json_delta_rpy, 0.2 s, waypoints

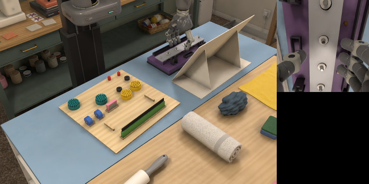R 474 336 942, 0 0 -100, -99 -11 0, 63, tips 0 -44 176, 30 42 178, 0 42 178, -30 42 178. Base. Camera 1562 -632 1808, -65 41 -64, 56 83 -4

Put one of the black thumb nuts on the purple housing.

{"arm": {"position": {"x": 1.4, "y": -10.1, "z": 31.8}, "rotation": {"roll": -0.1, "pitch": 0.1, "yaw": 0.1}, "grip": 0.42, "thumb": {"thumb_x": 0.0, "thumb_y": -0.9, "thumb_z": 0.0}, "index": {"index_x": 0.0, "index_y": 0.4, "index_z": 0.1}, "middle": {"middle_x": 0.0, "middle_y": 0.1, "middle_z": 0.1}, "ring": {"ring_x": 0.0, "ring_y": 0.4, "ring_z": 0.1}}, "base": {"forward": 0.1, "left": 0.0, "turn_left": 0.0}}
